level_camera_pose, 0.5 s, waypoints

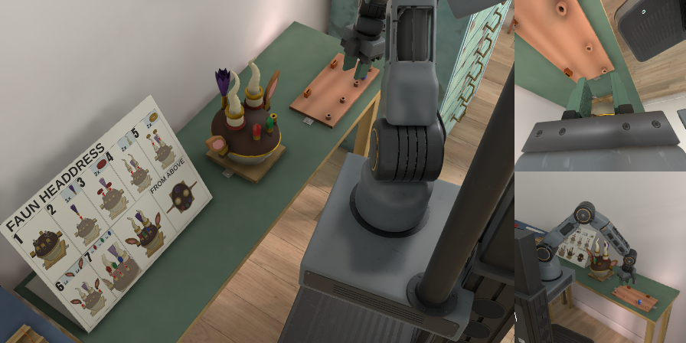R 244 1012 1155, -14 98 -11, 61 0 -79, 30. Base. Camera 1152, 0 78 63, 100 0 0
R561753539486598489561500421030 B500500500

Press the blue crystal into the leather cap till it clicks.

R574766565487598489565500424030
